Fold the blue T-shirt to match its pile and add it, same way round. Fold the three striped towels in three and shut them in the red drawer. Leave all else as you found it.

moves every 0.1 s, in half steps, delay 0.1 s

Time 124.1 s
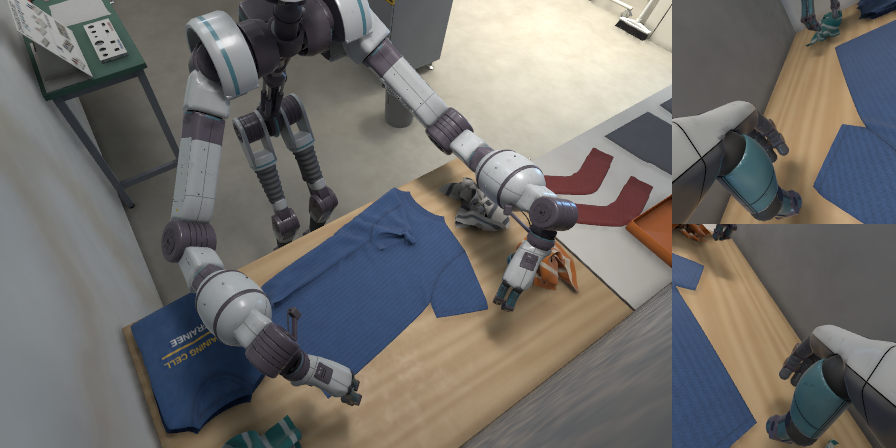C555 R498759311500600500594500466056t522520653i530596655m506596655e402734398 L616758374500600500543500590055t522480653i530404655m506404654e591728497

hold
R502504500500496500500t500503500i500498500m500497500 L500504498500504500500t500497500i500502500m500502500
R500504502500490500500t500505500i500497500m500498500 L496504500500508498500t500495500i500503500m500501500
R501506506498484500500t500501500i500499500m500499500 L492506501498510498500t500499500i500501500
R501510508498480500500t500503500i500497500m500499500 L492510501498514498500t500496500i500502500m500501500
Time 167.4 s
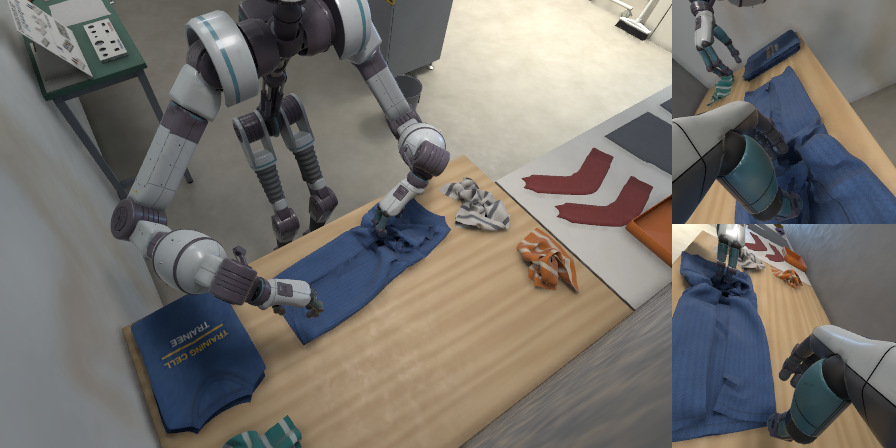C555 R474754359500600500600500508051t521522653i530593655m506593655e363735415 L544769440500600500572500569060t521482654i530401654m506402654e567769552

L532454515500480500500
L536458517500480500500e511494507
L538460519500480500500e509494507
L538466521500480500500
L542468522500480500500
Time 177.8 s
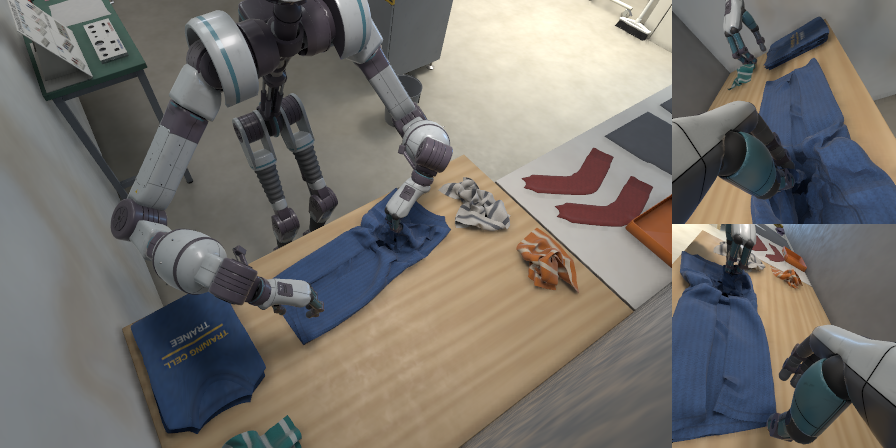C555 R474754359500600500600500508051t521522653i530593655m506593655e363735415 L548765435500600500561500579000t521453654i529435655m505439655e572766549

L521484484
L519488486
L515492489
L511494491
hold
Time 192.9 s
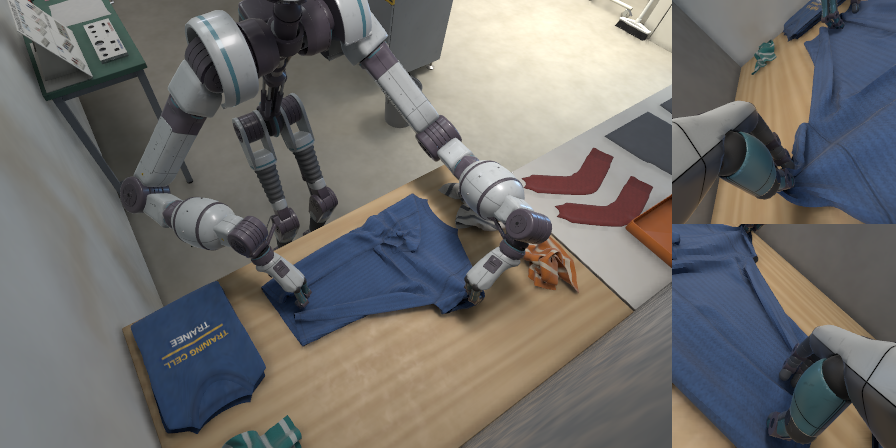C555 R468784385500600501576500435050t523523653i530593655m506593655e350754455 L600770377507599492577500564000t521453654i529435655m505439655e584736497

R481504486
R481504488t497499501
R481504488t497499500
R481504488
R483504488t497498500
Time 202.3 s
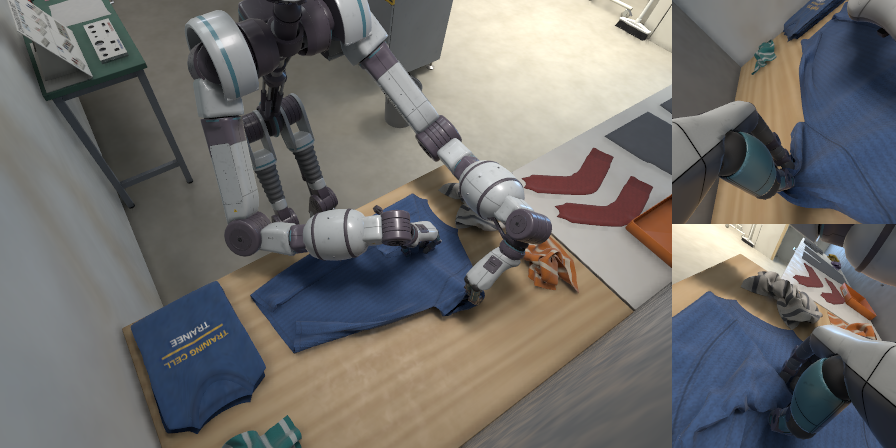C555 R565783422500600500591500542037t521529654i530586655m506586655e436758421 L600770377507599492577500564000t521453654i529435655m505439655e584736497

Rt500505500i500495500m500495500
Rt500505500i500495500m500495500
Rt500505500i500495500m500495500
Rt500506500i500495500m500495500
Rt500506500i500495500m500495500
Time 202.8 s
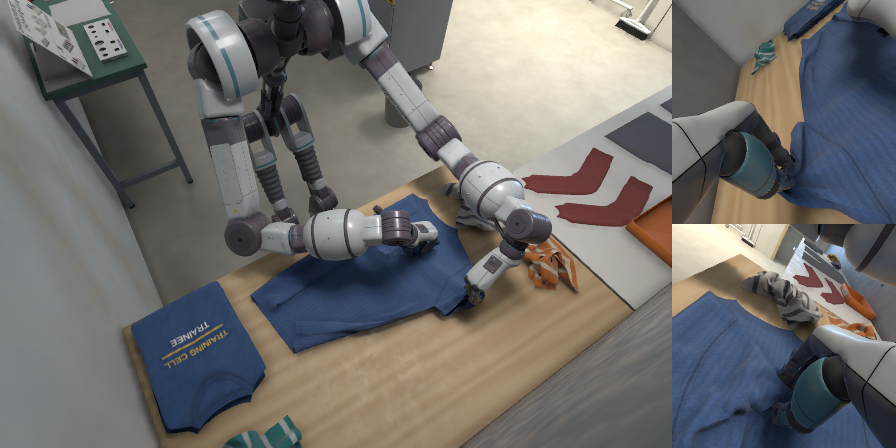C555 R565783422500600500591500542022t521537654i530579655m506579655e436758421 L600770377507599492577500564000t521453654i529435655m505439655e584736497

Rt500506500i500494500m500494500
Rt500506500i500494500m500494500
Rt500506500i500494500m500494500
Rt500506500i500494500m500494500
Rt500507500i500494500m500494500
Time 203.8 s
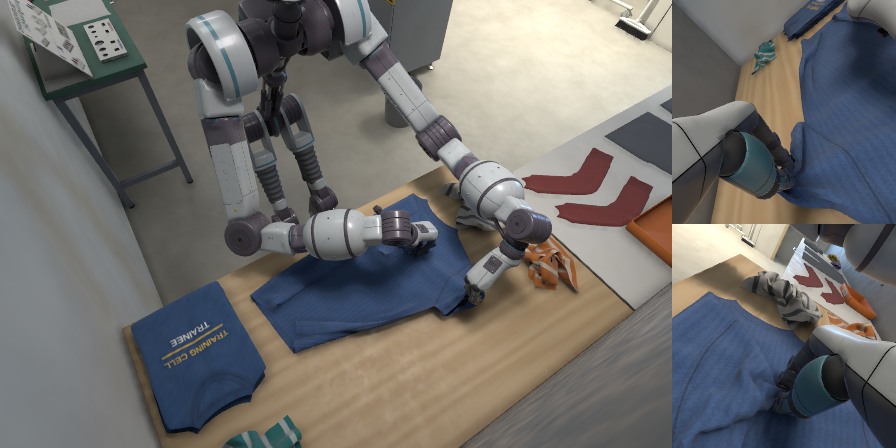C555 R565783422500600500591500542000t521547655i530568656m505565655e436758421 L600770377507599492577500564000t521453654i529435655m505439655e584736497

Rt504535486i499475490m501489495
Ri498476490
Rt504534486
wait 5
R502498500
R502494500
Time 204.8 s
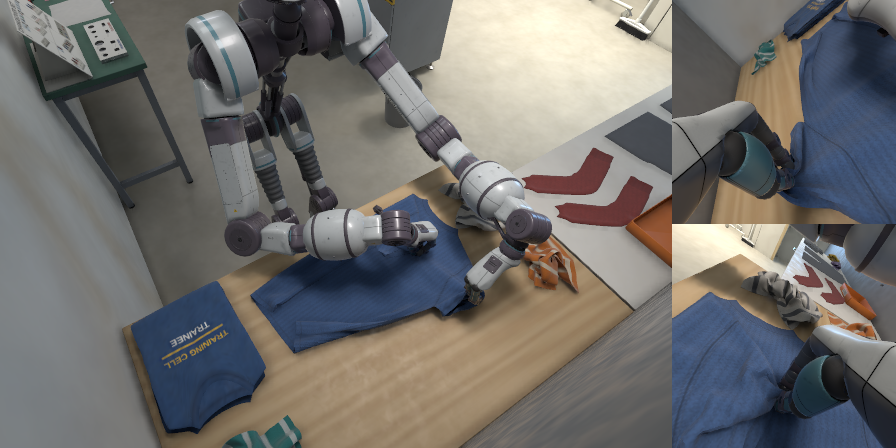C555 R565783422500600500591500542000t519548654i525568656m506564655e436758421 L600770377507599492577500564000t521453654i529435655m505439655e584736497

R504488500
R506486501
R510484501
R512486501
R516490499
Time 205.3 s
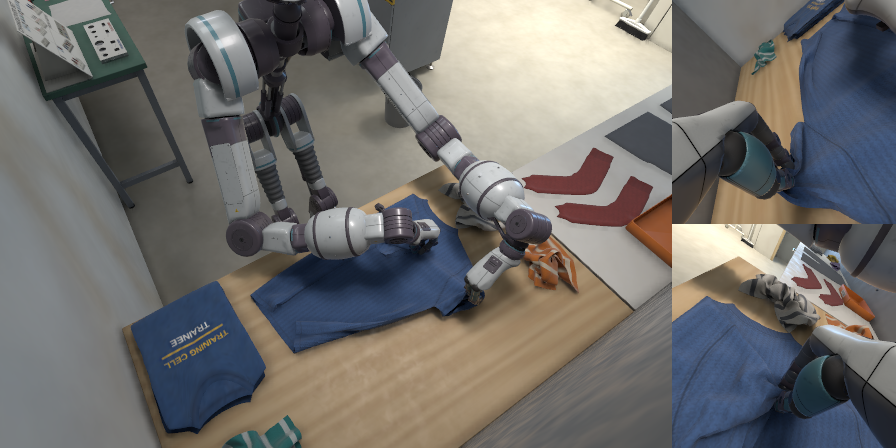C555 R566781422500600500591500542000t519548655i525568656m506564655e437757420 L600770377507599492577500564000t521453654i529435655m505439655e584736497

R520496498
R520498498
R520500498
R520504496
R520506496
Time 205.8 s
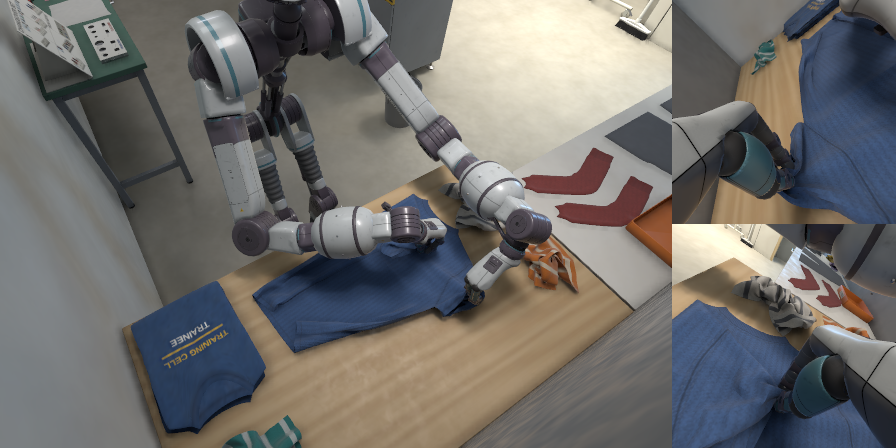C555 R571779422500600500591500542000t519548655i525568656m506564655e442756420 L600770377507599492577500564000t521453654i529435655m505439655e584736497

R518504498
R516506497
R512506497
R508504497
hold
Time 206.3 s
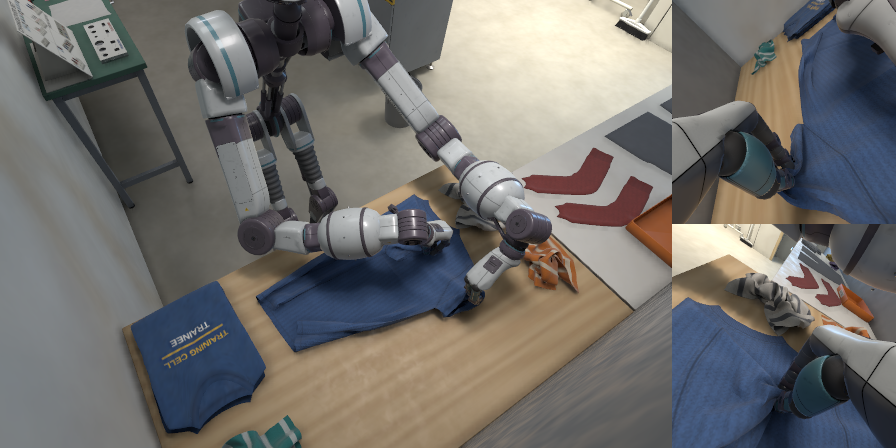C555 R576781421500600500591500542000t519548655i525568656m506564655e446755420 L600770377507599492577500564000t521453654i529435655m505439655e584736497

hold
hold
hold
R496502500
R492502501
R488502501
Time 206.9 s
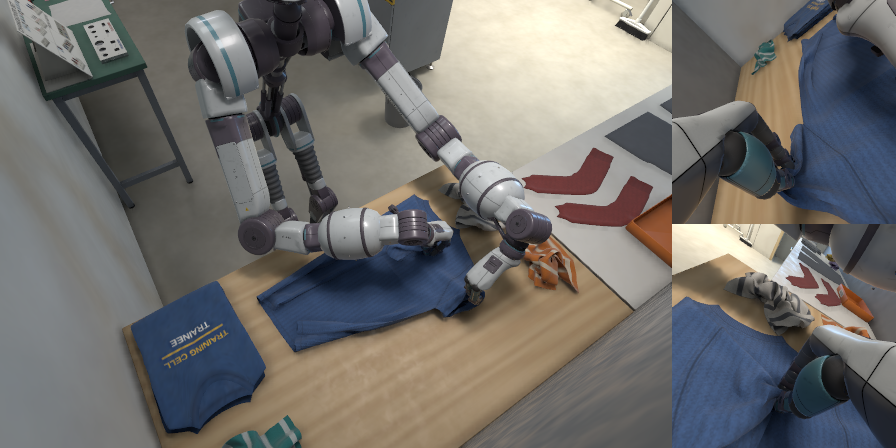C555 R575781421500600500591500542000t519548655i525568656m506564655e446755420 L600770377507599492577500564000t521453654i529435655m505439655e584736497

R484502499
R482504500
R482502502
R486502501
R490502501
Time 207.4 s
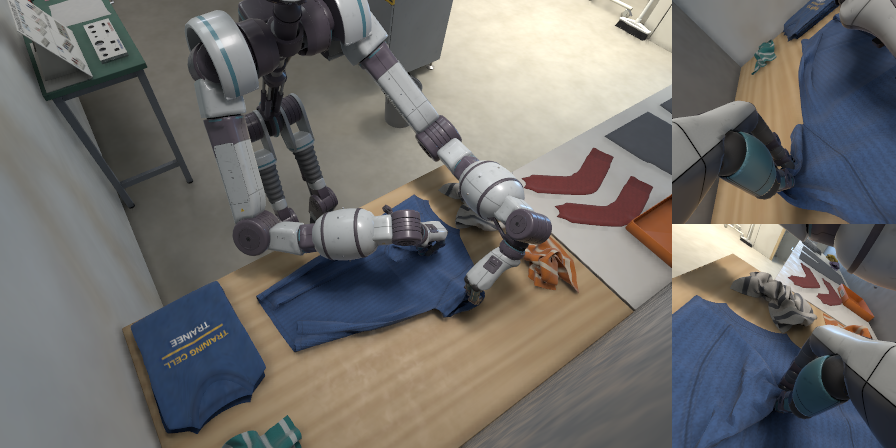C555 R571782421500600500591500542000t519548655i525568656m506564655e442756420 L600770377507599492577500564000t521453654i529435655m505439655e584736497

hold
hold
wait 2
Rt505529489i504479492m501494496
Rt504508496i504498498m500508499
Rt502485499i503516500m500523500
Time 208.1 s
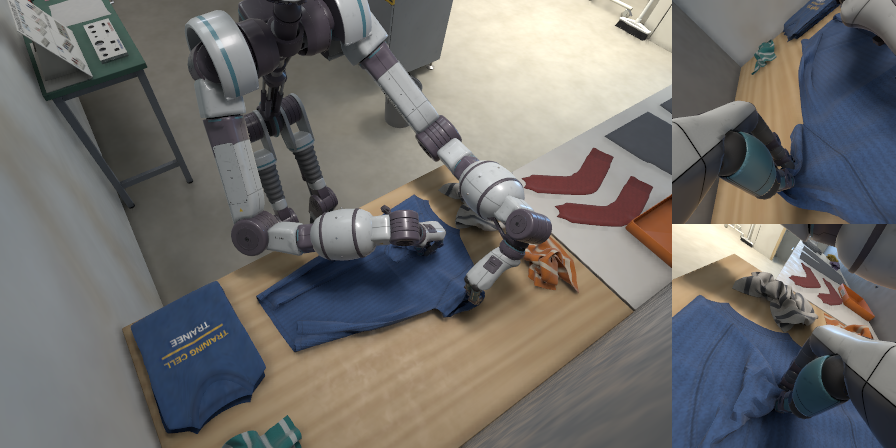C555 R570782421500600500591500542000t519548655i527568656m506564655e441756420 L600770377507599492577500564000t521453654i529435655m505439655e584736497

Rt501478499i499521499m500528500
Rt501471500i500521499m500523500
Rt500483500i500513499m500510500
Rt500493499
hold
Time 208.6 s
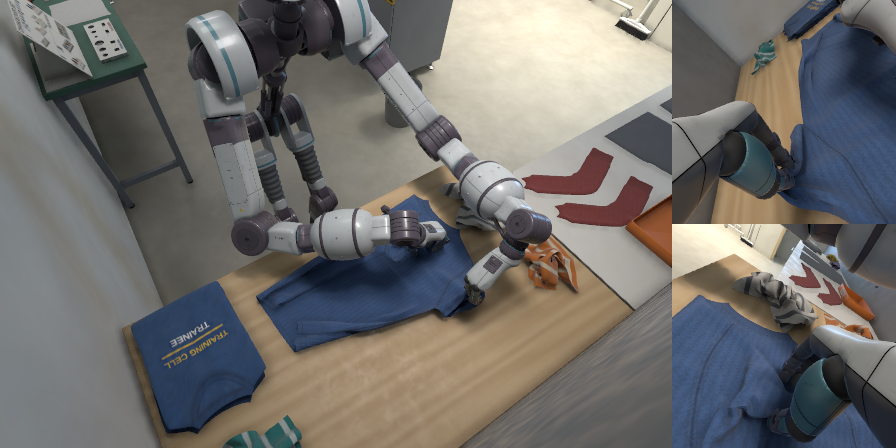C555 R570782421500600500591500542049t522523653i530591655m506594654e441756420 L600770377507599492577500564000t521453654i529435655m505439655e584736497

Rt500501500
hold
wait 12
R498494500
R498484500
R500468500e508496497
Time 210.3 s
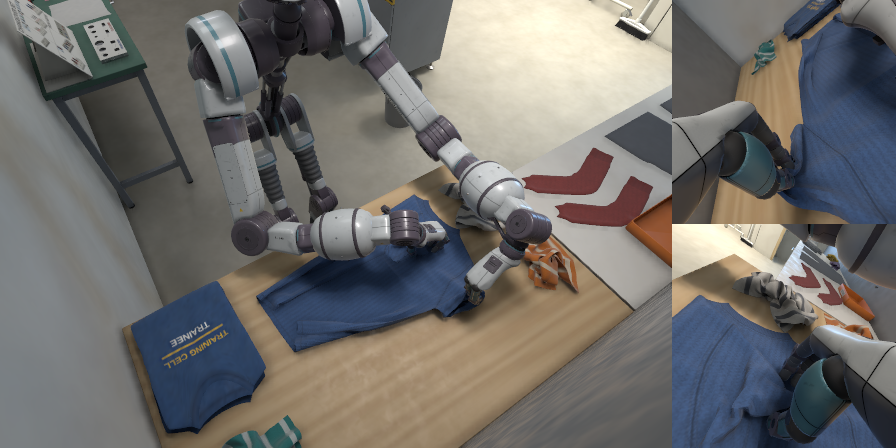C555 R570782421500600500591500542050t522523653i530594655m506594654e441756420 L600770377507599492577500564000t521453654i529435655m505439655e584736497

R500454498
R494448497500504500500
R487448491500512500500
R474454482500518500500
R459462472500522500500
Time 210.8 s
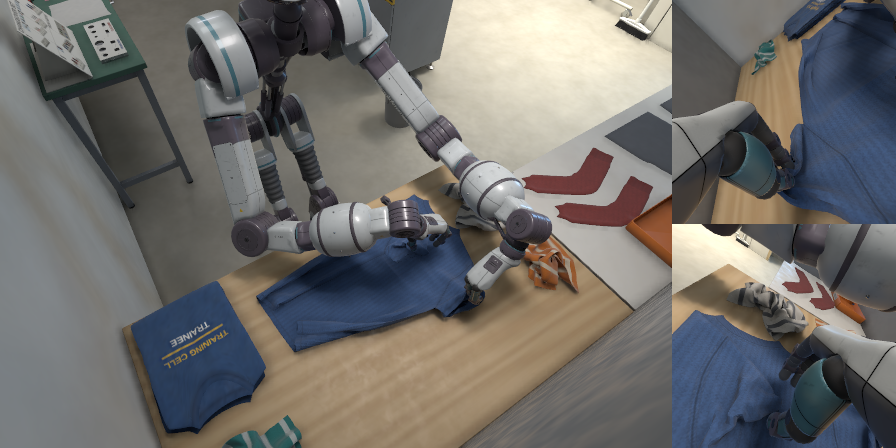C555 R569770420500600500593500538050t522523653i530594655m506594654e441754418 L600770377507599492577500564000t521453654i529435655m505439655e584736497

R449472467502522500500
R444478463502520500500
R442482463500518502500
R442486461500516502500
R444488461500516500500
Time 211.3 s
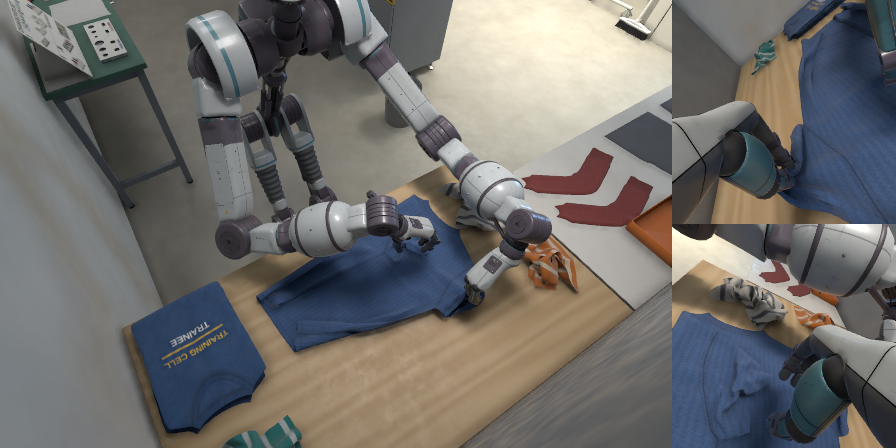C555 R556763412500600500598500520050t522523653i530594655m506594654e429754416 L600770377507599492577500564000t521453654i529435655m505439655e584736497

R444490461500516500500
R442490461500514502500
R442490461500514502500
R442492461500516500500
R442496461500516500500
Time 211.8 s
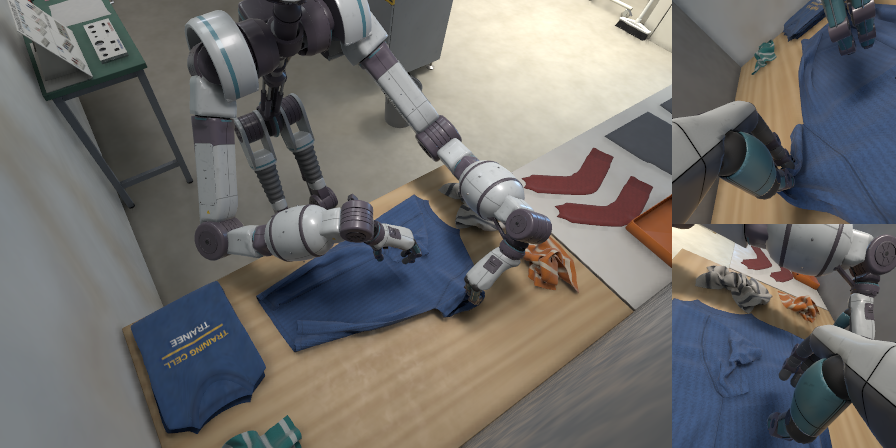C555 R541760401500600500600500506050t522523653i530594655m506594654e415753414 L600770377507599492577500564000t521453654i529435655m505439655e584736497

R442496461500516500500
R442498461500516502500e450498507
R442498461500518502500
R440500461500520502500
R442500461500524500500
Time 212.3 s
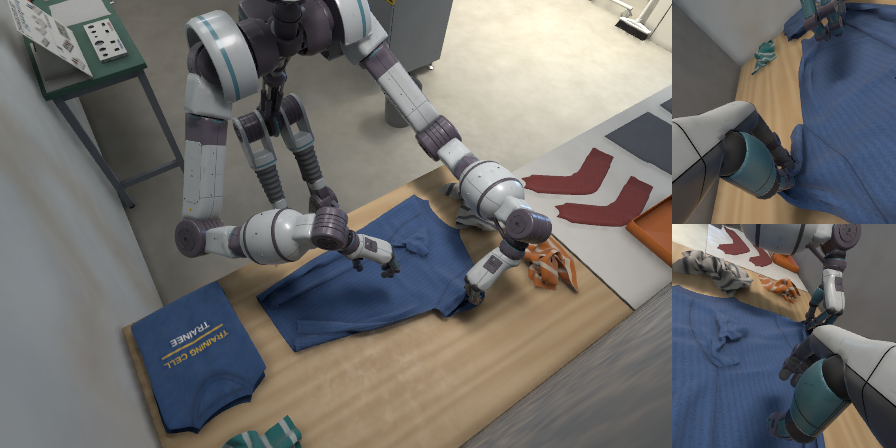C555 R525759391500600501600500490050t522523653i530594655m506594654e401753415 L600770377507599492577500564000t521453654i529435655m505439655e584736497

R440504461498524500500
R442504461498524500500
R442504461500524502500
R442506461500522502500
R442506461500522500500
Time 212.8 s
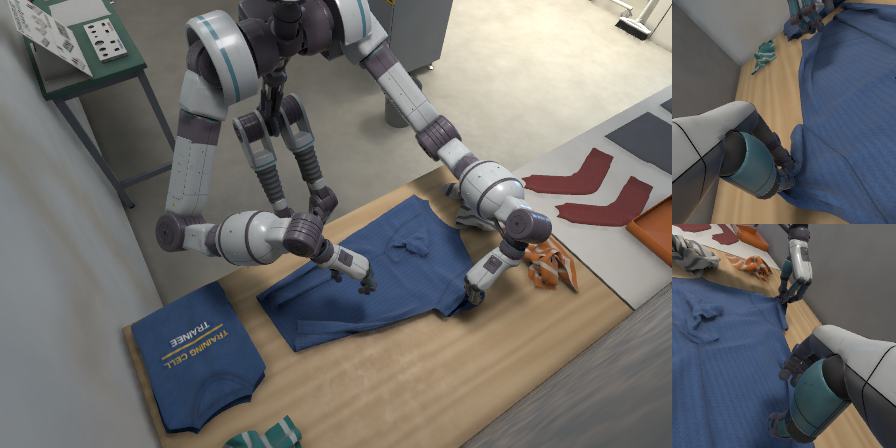C555 R510759381500600500595500469050t522523653i530594655m506594654e386751418 L600770377507599492577500564000t521453654i529435655m505439655e584736497

R440508461500524500500
R440510463498524500500
R442512463498522502500e462500520
R444514463500522502500
R444516461500524500500
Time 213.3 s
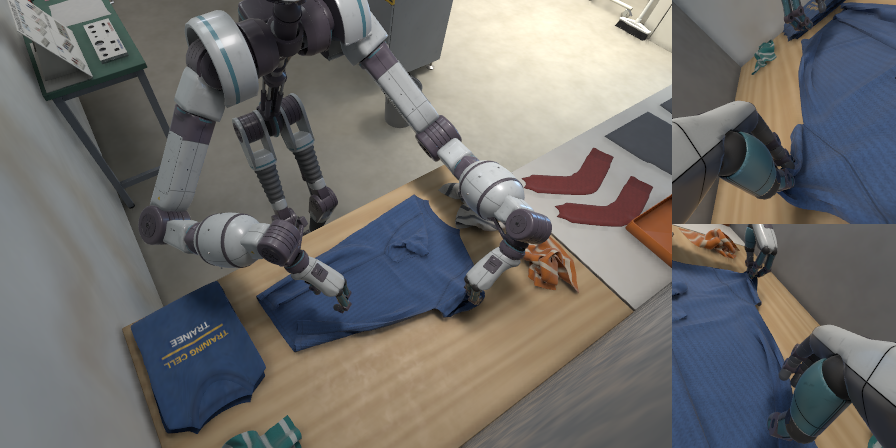C555 R494761371500600500586500450050t522523653i530594655m506594654e374750423 L600770377507599492577500564000t521453654i529435655m505439655e584736497

R442514461498524500500
R445518465500522502500
R451518468500520502500
R459514472498516500500
R470510481498512500500
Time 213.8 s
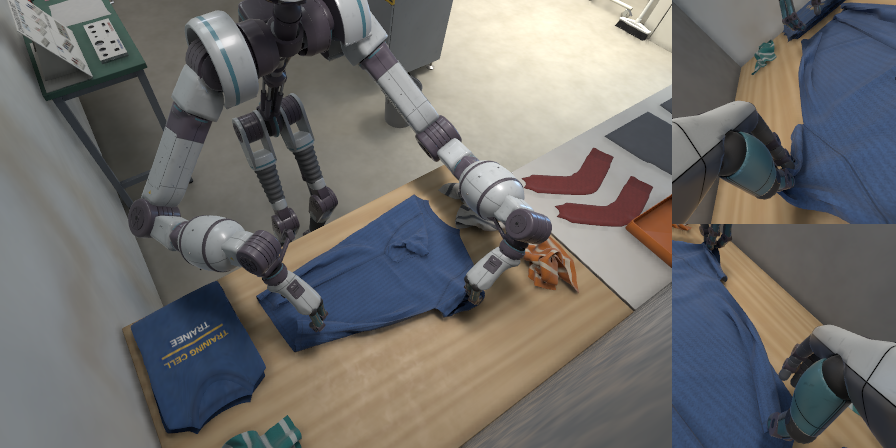C555 R480766361500600501574500433050t522523653i530594655m506594654e365749428 L600770377507599492577500564000t521453654i529435655m505439655e584736497

R481506488
R491504495
R498502498500502500500
hold
hold
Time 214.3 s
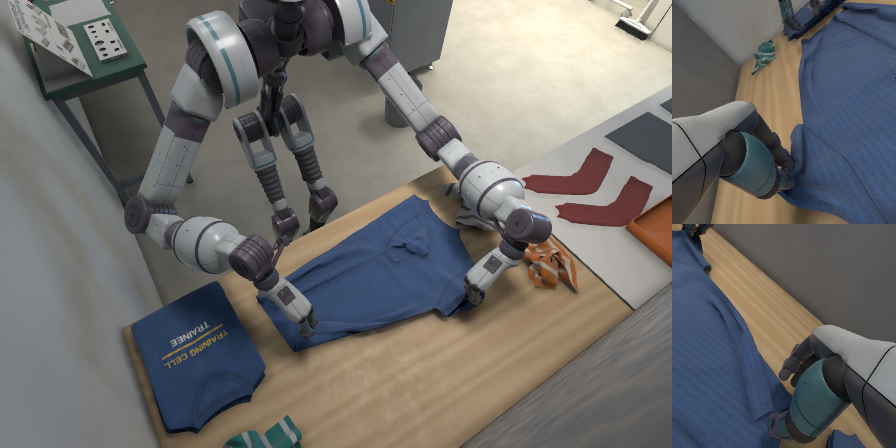C555 R475767358500600500570500429050t522523653i530594655m506594654e363749430 L600770377507599492577500564000t521453654i529435655m505439655e584736497

R502500502500504500500
R504502502500510500500
R506504501500516500500
R506506501500522502500
R506510503500526502500
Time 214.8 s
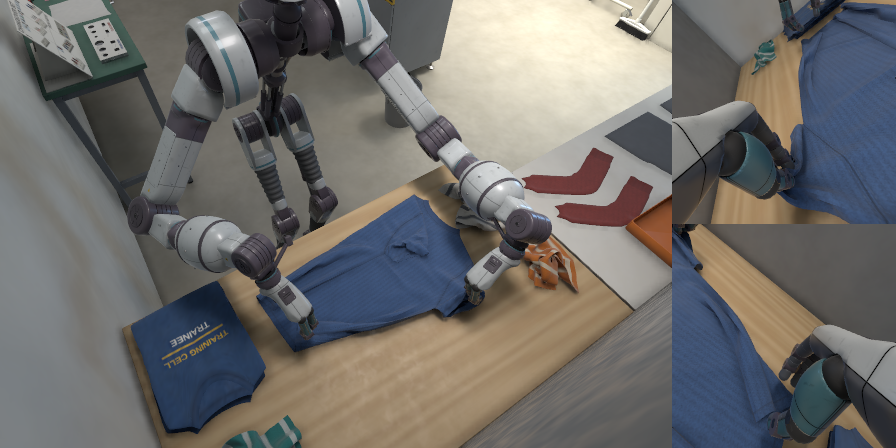C555 R476768358501600500565500424050t522523653i530594655m506594654e364751431 L600770377507599492577500564000t521453654i529435655m505439655e584736497

R508512503500528500500
R506516501498528500500
R506518501498528500500
R506520501500530502500
R506520501500530502500
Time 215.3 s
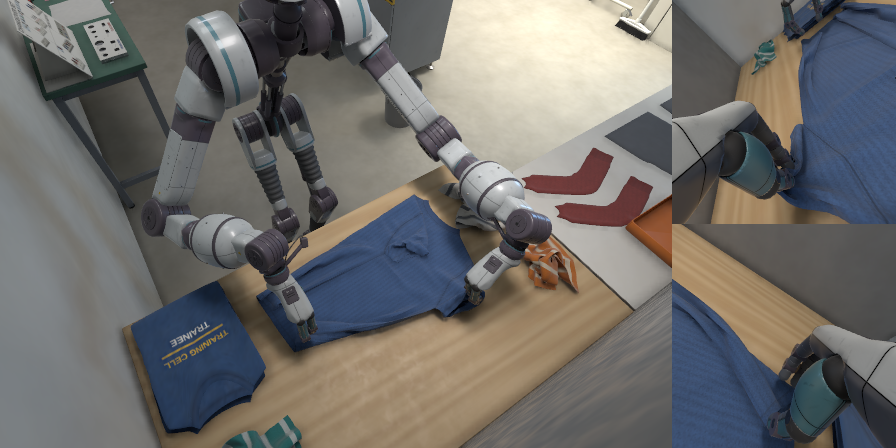C555 R477771358501600500544500410050t522523653i530594655m506594654e371757435 L600770377507599492577500564000t521453654i529435655m505439655e584736497

R504522502500528502500
R502524502498528500500
R502526502498522500500
R500528500500516502500
R500528500
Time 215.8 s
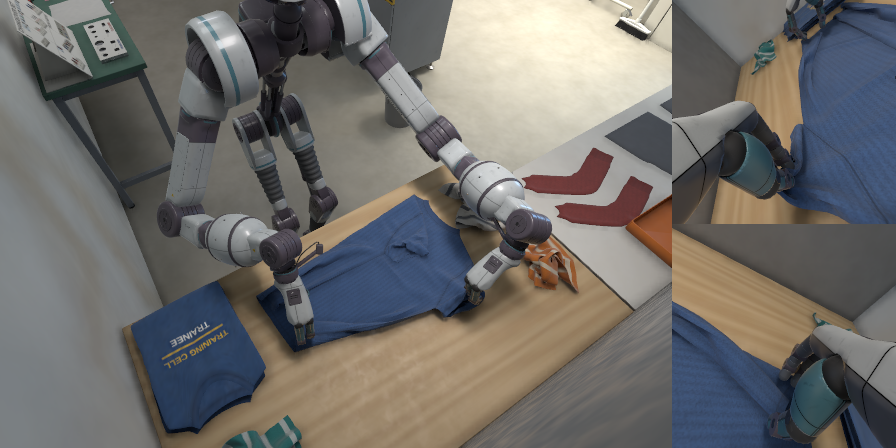C555 R478777359501600500520500402050t522523653i530594655m506594654e379764439 L600770377507599492577500564000t521453654i529435655m505439655e584736497

R500528500
R500522500
R500516500
R500508500
hold
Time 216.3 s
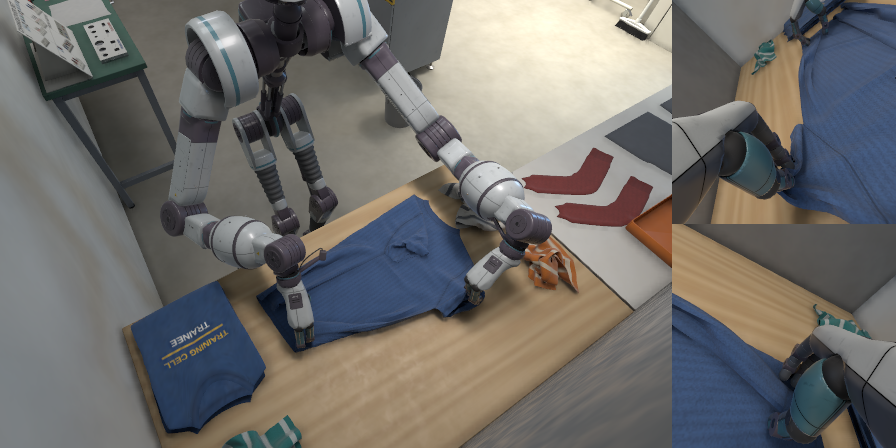C555 R478783359500600500517500401050t522523653i530594655m506594654e380765442 L600770377507599492577500564000t521453654i529435655m505439655e584736497

Ri500499500
Rm500499500
Rt500501500i500497500m500498500
Rt500505500i500494500m500495500
Rm500495500
Ri500494500m500495500
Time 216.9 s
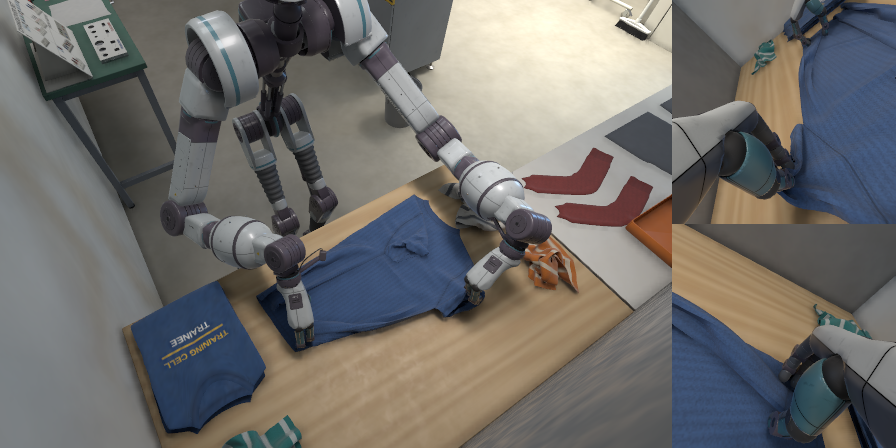C555 R478784359500600500517500401044t522526653i530590655m506591654e380765442 L600770377507599492577500564000t521453654i529435655m505439655e584736497

Rt500504500i500494500m500495500
Ri500494500m500495500
Rt500504500i500494500m500495500
Rt499504500i500493500m500495500
Rt499504500i500493500m500495500
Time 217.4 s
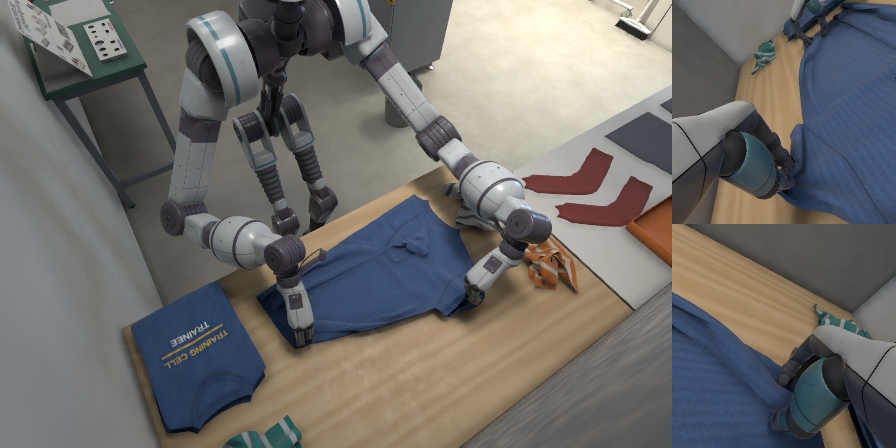C555 R478784359500600500517500401031t522531653i530582655m506583654e380765442 L600770377507599492577500564000t521453654i529435655m505439655e584736497

Rt500505500i500493499m500495500
Rt500505500i500493499m500495500
Rt500505500i500493500m500495500
Rt500505500i500495500m500495500
Rt500505500i500494500m500495500
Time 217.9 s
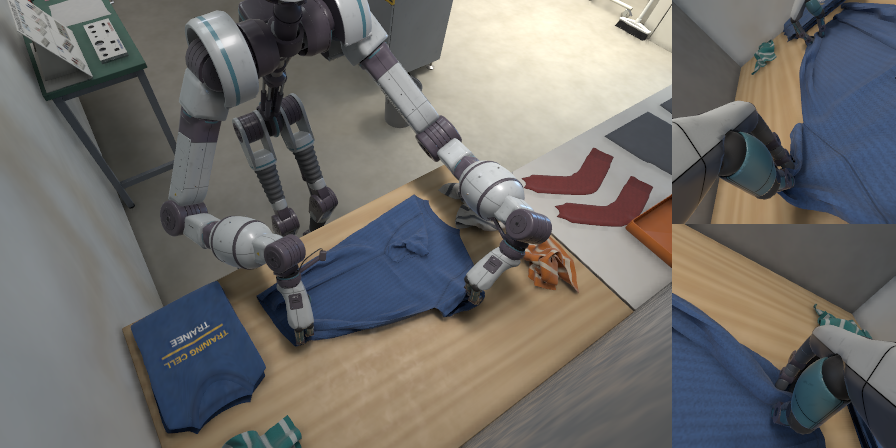C555 R478784359500600500517500401016t521538653i530572655m506575655e380765442 L600770377507599492577500564000t521453654i529435655m505439655e584736497

Rt500505500i500493500m500495500
Rt500505500m500495500
Rt500506500i500492499m500495500
Rt500507499m500494499
Rt500508499i500496499m500494500
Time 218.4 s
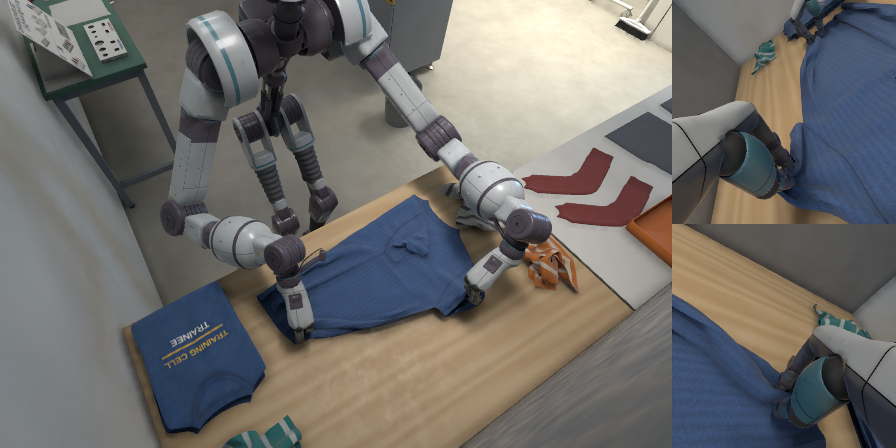C555 R478783359500600500517500401005t522542654i530566656m506569655e380765442 L600770377507599492577500564000t521453654i529435655m505439655e584736497

Rt500503499m500494500
Rm500494499
Rt501515496i499488496m500496497
Rt502526492i499482493m501494496
Rt503535487i498477490m501491494
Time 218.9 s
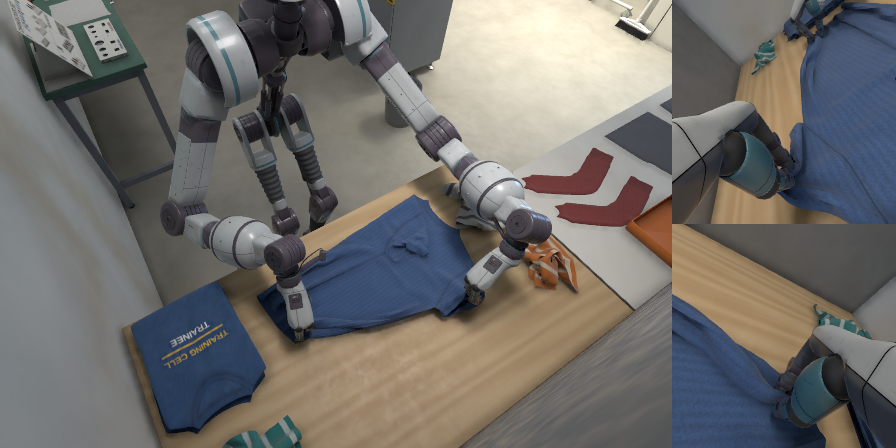C555 R478783359500600500517500401002t522542654i530564655m505564655e380765442 L600770377507599492577500564000t521453654i529435655m505439655e584736497

hold
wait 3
R500496500
R500488498500498500500
R501478494500496500500
R503470492500494500500
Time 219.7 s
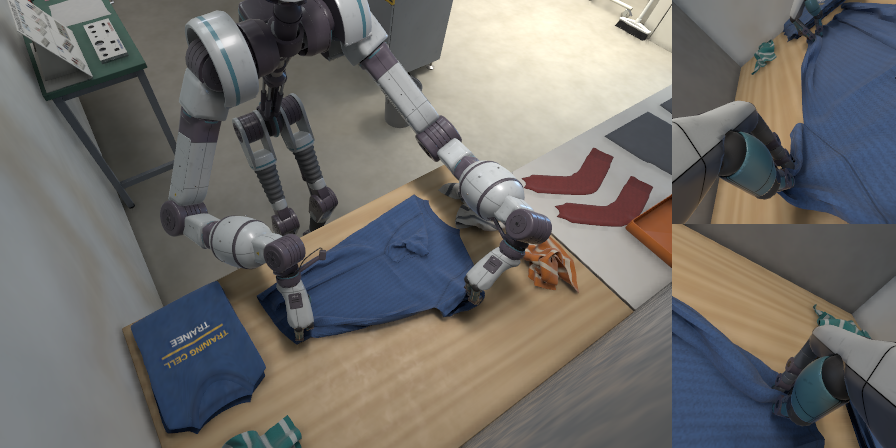C555 R478782359500600500517500402000t522543654i533563655m506565655e380765441 L600770377507599492577500564000t521453654i529435655m505439655e584736497

R503464488500494500500
R505464484500492500500
R506468475500490500500
R509474471500488500500
R513482465500488498500
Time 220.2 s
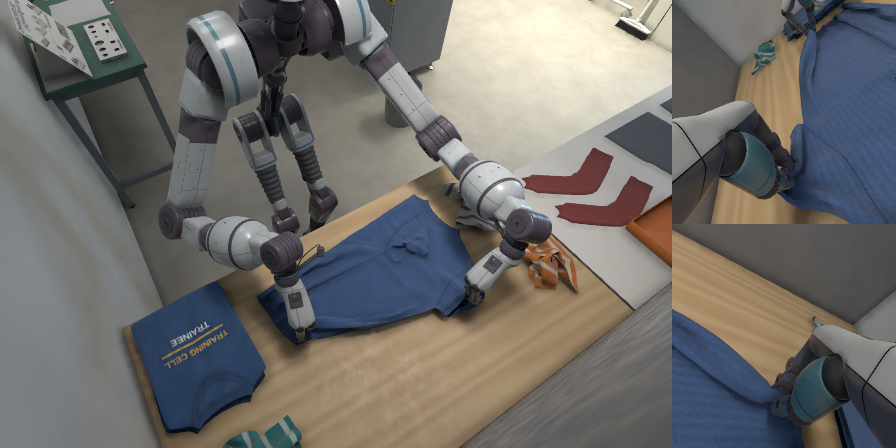C555 R479774355500600500524500403000t522543654i533563655m506564654e381762435 L600770377507599492577500564000t521453654i529435655m505439655e584736497

R515490462500486498500
R514494461500486500500
R515494462500488500500
R517496462500488500500
R517498462500488498500
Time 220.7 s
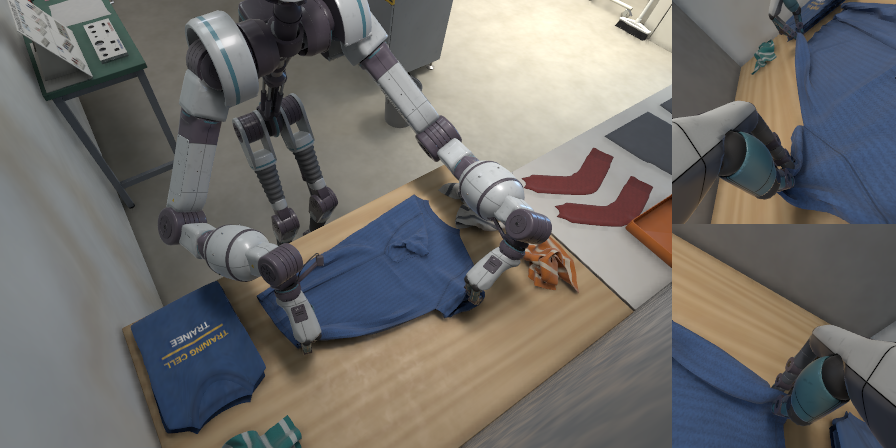C555 R483771345500600500535501406000t522543654i533563655m506564654e384758428 L600770377507599492577500564000t521453654i529435655m505439655e584736497

R517502462498486498500
R517504462498486498500
R517510464500488500500
R517516466500488500500
R517522468500488498500
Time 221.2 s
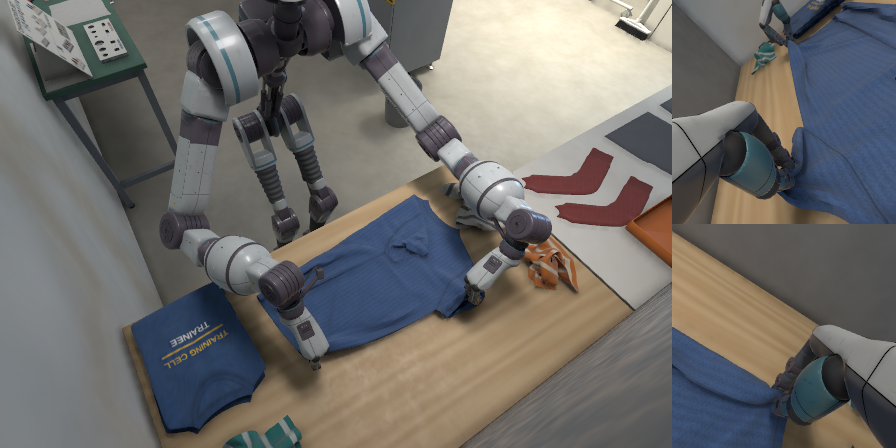C555 R487772335499600500546501411000t523543654i533563655m506564654e388755422 L600770377507599492577500564000t521453654i529435655m505439655e584736497

R515524470498488498500
R512524475498490498500
R510524479500492500500
R508518483500494500500
R507514489500494498500
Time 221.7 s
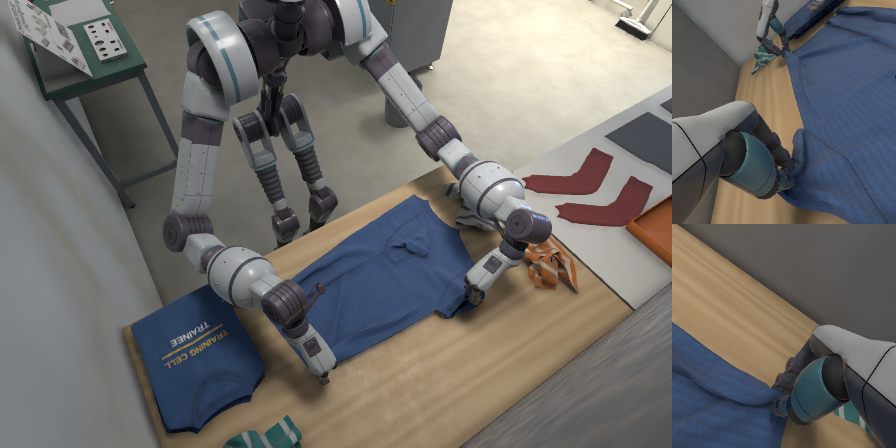C555 R491778328500600501555501416000t523543654i533563655m506564654e391754419 L600770377507599492577500564000t521453654i529435655m505439655e584736497

R504510496
hold
R500498500498500500500
hold
R500500500
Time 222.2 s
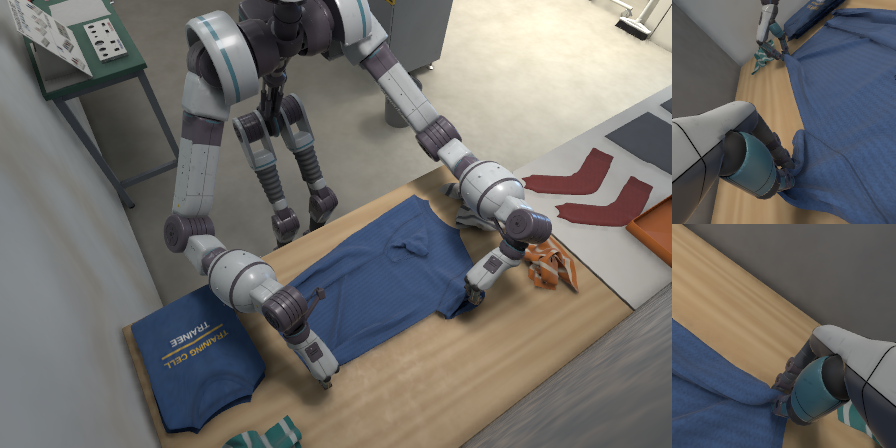C555 R492780326500600500557500418000t523543654i533563655m506564654e392754418 L600770377507599492577500564000t521453654i529435655m505439655e584736497

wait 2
Rt502532487m501491495
Rt501520492i497492496m500501498
Rt499495498i499513500m500512499
Rt498477500i499531501m500528501
Rt499473500i498526500m501523500
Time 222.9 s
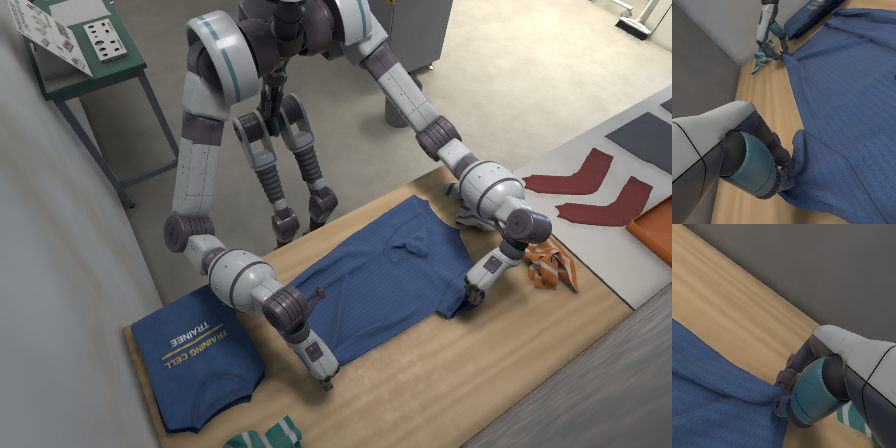C555 R492780326500600500557500418008t522543653i531570655m505572653e392754419 L600770377507599492577500564000t521453654i529435655m505439655e584736497

Rt499480500i498519498m501517500
Rt500493499i499507498m500508500
hold
Rt500501500
hold
hold
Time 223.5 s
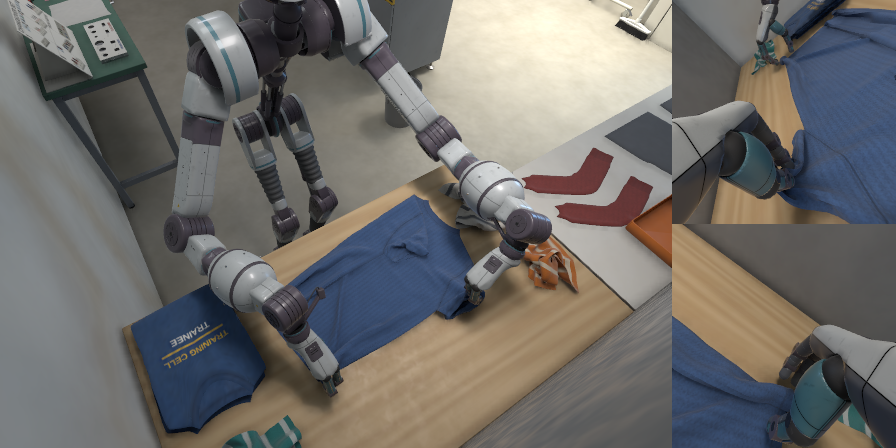C555 R492780326500600500557500418056t521520653i530596654m506596655e392754419 L600770377507599492577500564000t521453654i529435655m505439655e584736497

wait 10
R504500496
R505500489
R509498485
R510496481500498500500
R510488481500490500500
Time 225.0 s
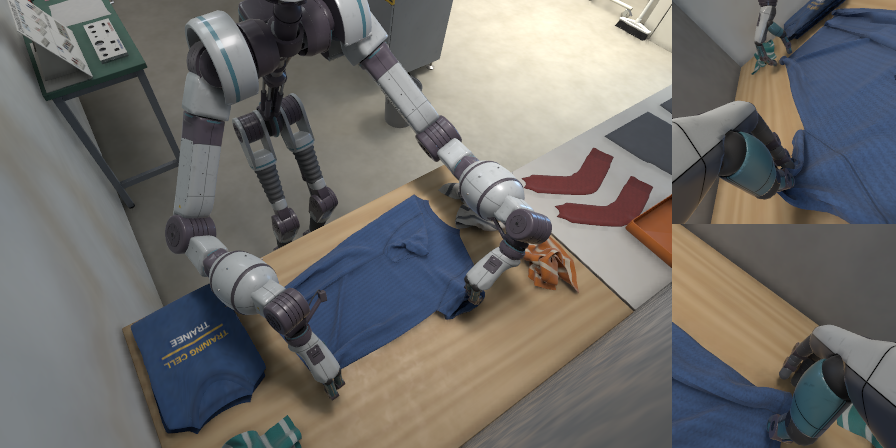C555 R494780324500600500557500418055t521520653i530596654m506596655e394753417 L600770377507599492577500564000t521453654i529435655m505439655e584736497

R509478485500482500500
R507472491500480500500
R505468493500482500500
R504470496500484500500
R502468498500484498500
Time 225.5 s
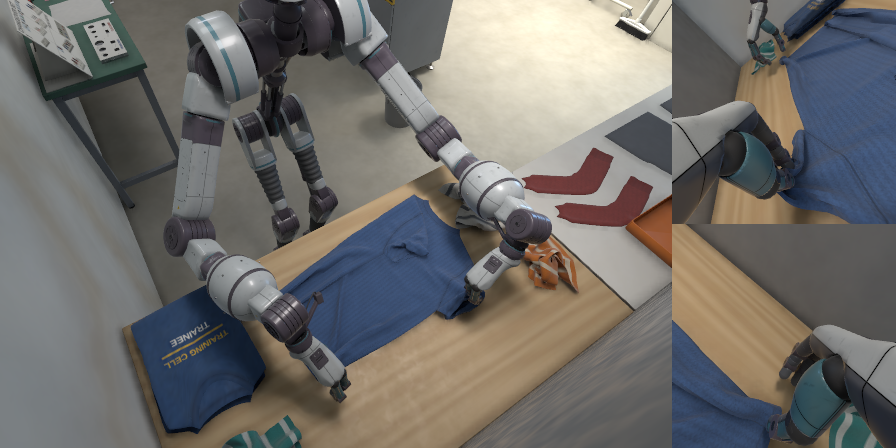C555 R496773321499600500569500427055t521520653i530596654m506596655e395749412 L600770377507599492577500564000t521453654i529435655m505439655e584736497

R502470500502486498500
R502474500502490500500
R502480500500492500500
R500486500
R500492500500498500500
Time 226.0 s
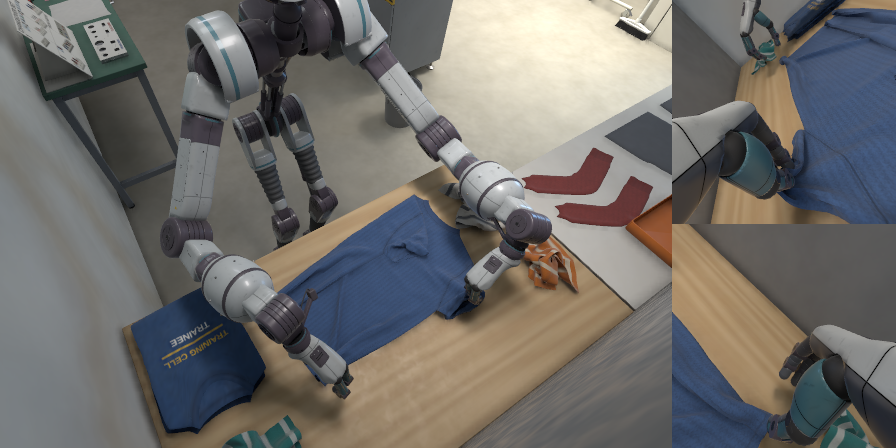C555 R496767321500600500576500435055t521520653i530596654m506596655e395745409 L600770377507599492577500564000t521453654i529435655m505439655e584736497

hold
hold
R500502500
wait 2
R500500500500496500500t500502500i500498500m500497500
R500500500500490500500t500505500i500497500m500498500
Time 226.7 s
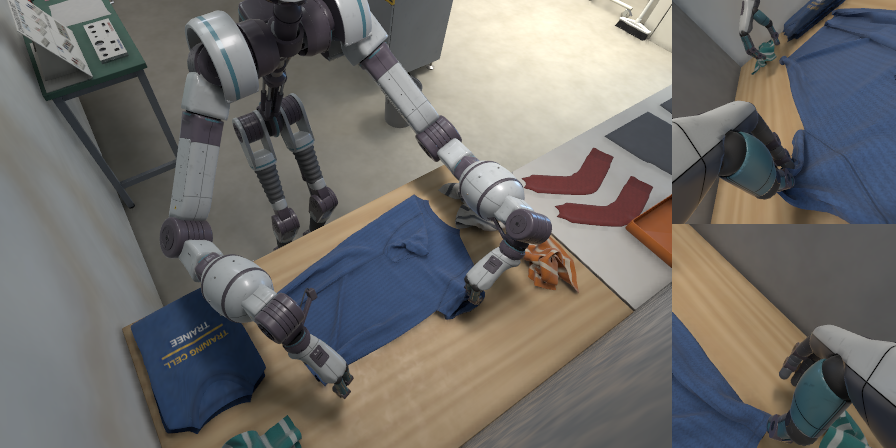C555 R496766321500600500576500435055t521520653i530596654m506596655e395745408 L600770377507599492577500564000t521453654i529435655m505439655e584736497

R500500500500484500500t500501500i500499500
R500502502500480500500t500502500i500499500m500499500
R500502504500476500500t500499500
R500502504500472500500
R500504502500472500500
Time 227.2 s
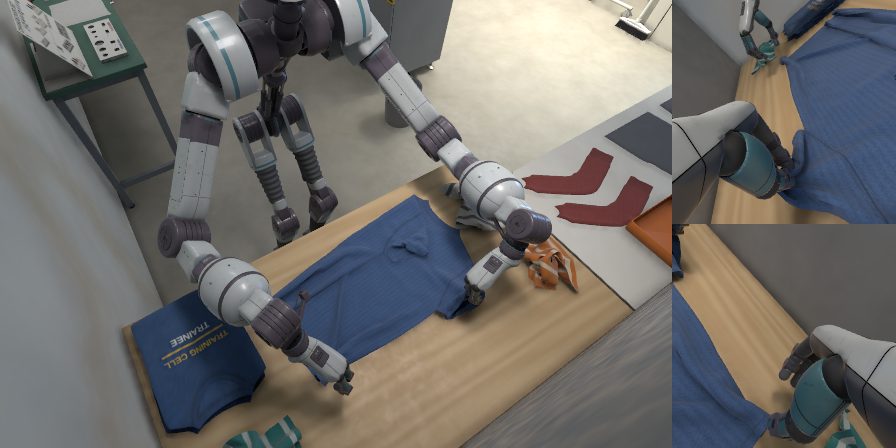C555 R496767321500600500585500448050t521523653i530593654m506593655e394743407 L600770377507599492577500564000t521453654i529435655m505439655e584736497

R500506502502472500500
R500508502502472500500
R500506502500472498500
R500508502500472500500
R500508502500472500500
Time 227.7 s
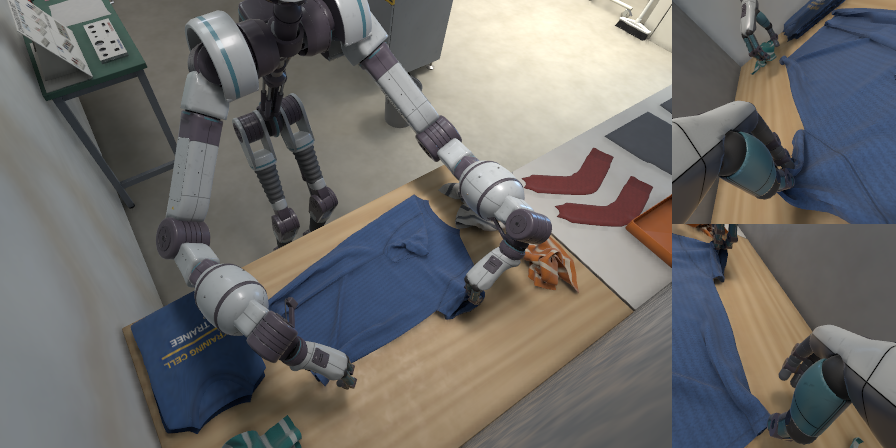C555 R496768322500600500596500472051t521522653i530593654m506593655e395740404 L600770377507599492577500564000t521453654i529435655m505439655e584736497

R500510502502472500500
R500512500502474500500
R500512500500474500500
R500514502500472500500
R500514502500472500500
